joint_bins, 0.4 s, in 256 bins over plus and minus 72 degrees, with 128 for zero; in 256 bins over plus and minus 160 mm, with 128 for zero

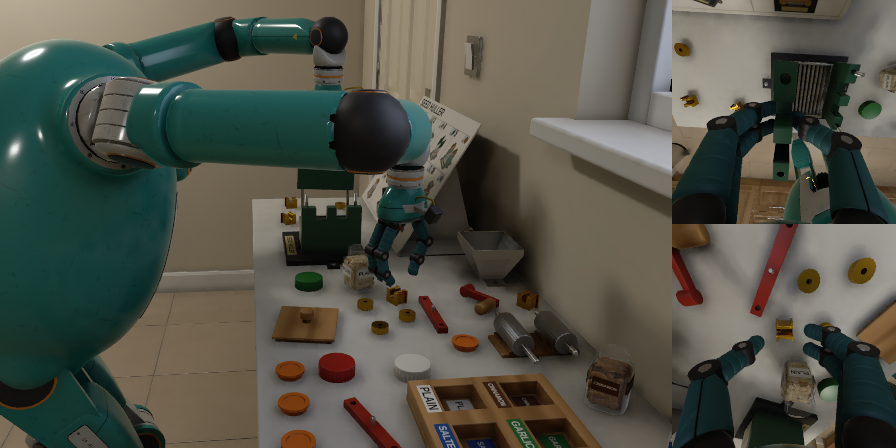R joints 87 80 -71 112 -89 81 44, 455 -281 878, -1 0 -100, -99 -15 1, 43, tips 0 -31 145, 12 30 147, -12 29 146. L joints 116 45 -75 94 -78 93 -36, 481 39 1003, 1 2 -100, -35 -94 -2, 9, tips 0 13 145, 12 -13 146, -12 -13 146. Torso joints 435. Base. Camera -103 -1102 1284, 45 84 -32, 89 -46 2

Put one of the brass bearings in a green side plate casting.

128 128 128 128 128 128 128 87 128 128 128 128 128 128 128 128 128 123 127 126 130 123 124 129 0 128 128 128 128 128 128 128 128 128 128 128 128 128
